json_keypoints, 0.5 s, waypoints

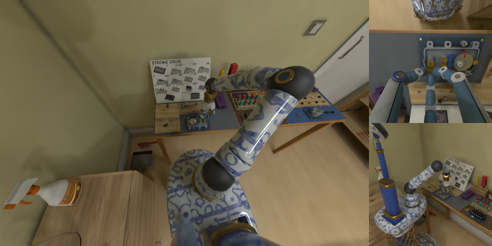R 445 -123 60, -1 0 -100, 62 78 -1, 6, tips 0 -15 146, 11 7 147, -4 2 145. Base. Head -14 57. Camera 7 134 728, 52 -13 -84, -25 -97 0
{"arm": {"points": [446.2, -122.9, 180.3, 437.0, -133.1, 60.4, 453.1, -112.8, 60.3], "thumb": [0.0, -15.3, 146.3], "index": [11.3, 6.8, 146.7], "middle": [-3.5, 2.5, 144.5]}, "base": [0.0, 0.0, 0.000], "head": [-0.251, 1.001]}

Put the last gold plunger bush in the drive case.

{"arm": {"points": [457.8, -122.7, 175.8, 440.9, -129.4, 56.7, 452.4, -113.0, 55.9], "thumb": [0.0, -10.5, 144.4], "index": [7.1, 1.4, 144.0], "middle": [-1.9, 2.0, 143.7]}, "head": [-0.253, 1.000]}
